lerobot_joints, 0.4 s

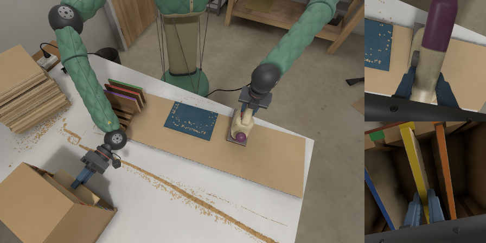R joints 90 30 -126 60 3 -65 -145, 1147 -460 992, 81 -58 0, -1 0 100, 11. L joints 93 39 -101 86 -87 81 -158, 896 219 990, 0 0 -100, 42 91 0, 34. Torso joints 719. Base. Camera 1306 -76 1669, -49 1 -87, 8 100 -3
{"right_j1.pos": 90.0, "right_j2.pos": 30.2, "right_j3.pos": -125.7, "right_j4.pos": 60.1, "right_j5.pos": 2.7, "right_j6.pos": -65.1, "right_j7.pos": -144.7, "right_grip.pos": 10, "left_j1.pos": 93.2, "left_j2.pos": 38.7, "left_j3.pos": -101.2, "left_j4.pos": 85.9, "left_j5.pos": -87.3, "left_j6.pos": 80.6, "left_j7.pos": -158.3, "left_grip.pos": 31, "t1.pos": 719.3, "forward.pos": 0.0, "left.pos": 0.0, "turn_left.pos": 0.0}

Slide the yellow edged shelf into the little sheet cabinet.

{"right_j1.pos": 88.5, "right_j2.pos": 28.3, "right_j3.pos": -125.1, "right_j4.pos": 53.4, "right_j5.pos": 2.6, "right_j6.pos": -60.7, "right_j7.pos": -144.5, "right_grip.pos": 0, "left_j1.pos": 93.4, "left_j2.pos": 38.8, "left_j3.pos": -101.1, "left_j4.pos": 86.0, "left_j5.pos": -87.2, "left_j6.pos": 81.0, "left_j7.pos": -158.3, "left_grip.pos": 22, "t1.pos": 719.8, "forward.pos": 0.0, "left.pos": 0.0, "turn_left.pos": 0.0}
